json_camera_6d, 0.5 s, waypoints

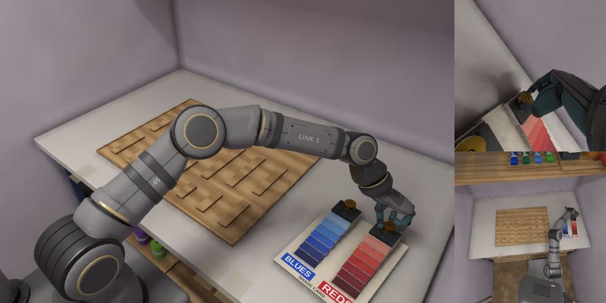R 355 163 735, 4 79 62, 88 27 -40, 10, tips 9 24 104, 14 55 105, 5 38 53. Base. Camera 651, -4 -79 -62
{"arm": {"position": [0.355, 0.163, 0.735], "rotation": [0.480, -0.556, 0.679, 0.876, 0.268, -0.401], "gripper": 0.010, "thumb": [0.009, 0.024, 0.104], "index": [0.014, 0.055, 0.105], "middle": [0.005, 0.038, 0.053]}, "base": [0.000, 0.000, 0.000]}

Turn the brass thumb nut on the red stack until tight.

{"arm": {"position": [0.355, 0.163, 0.734], "rotation": [0.491, -0.552, 0.674, 0.870, 0.275, -0.409], "gripper": 0.017, "thumb": [0.010, 0.018, 0.104], "index": [0.014, 0.060, 0.105], "middle": [0.005, 0.038, 0.053]}, "base": [0.000, 0.000, 0.000]}
